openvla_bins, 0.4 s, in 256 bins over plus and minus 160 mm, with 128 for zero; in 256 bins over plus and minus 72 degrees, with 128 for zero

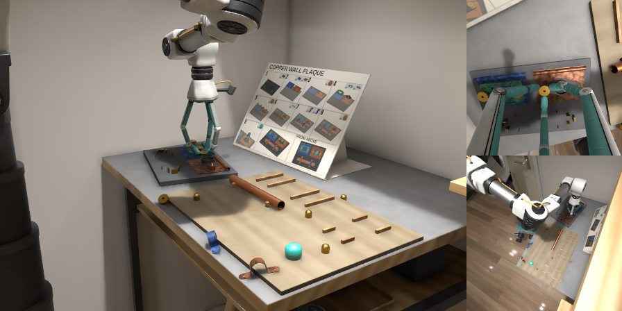R -82 -14 1261, 1 96 29, -30 28 -91, 22, tips 0 -18 199, 15 9 199, -15 9 200. Base. Camera 406, -1 -96 -29

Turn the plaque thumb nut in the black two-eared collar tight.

128 129 128 128 179 144 8 128 135 126 119 123 124 137 123 124 128 128 128
